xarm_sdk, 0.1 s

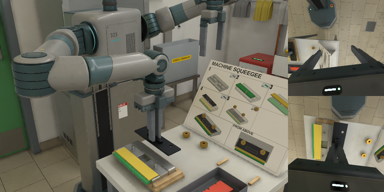R 492 -221 87, 0 0 -100, 21 98 0, 13. L 452 205 296, 0 0 -100, 0 100 0, 128. Base. Camera 1005 -836 579, -62 68 -39, 75 67 -2
right.set_servo_cartesian([492.1, -220.6, 87.2, 179.8, -0.1, 167.6])
right.set_gripper_position(89)
left.set_servo_cartesian([451.6, 205.1, 295.9, -179.9, -0.1, -179.9])
left.set_gripper_position(850)
base.move(0.0, 0.0, 0.0)

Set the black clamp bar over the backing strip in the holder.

right.set_servo_cartesian([492.6, -278.6, 94.7, 179.9, 0.0, 168.0])
right.set_gripper_position(0)
left.set_servo_cartesian([451.5, 204.3, 295.9, -180.0, -0.1, -179.9])
base.move(0.1, 0.0, 0.0)
